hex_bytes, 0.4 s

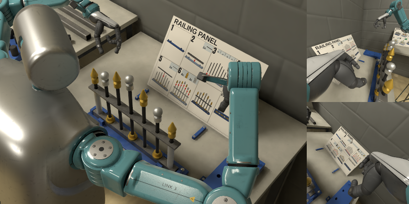R 194 766 733, -16 98 6, 43 1 90, 27, tips 16 18 106, 16 76 108, 6 44 74. L -156 857 1063, 2 72 -69, -100 2 -1, 22, tips 15 -22 124, 15 -73 125, 6 -44 74. Base. Camera 1117, 0 73 69, 100 0 0

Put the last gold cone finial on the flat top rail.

done
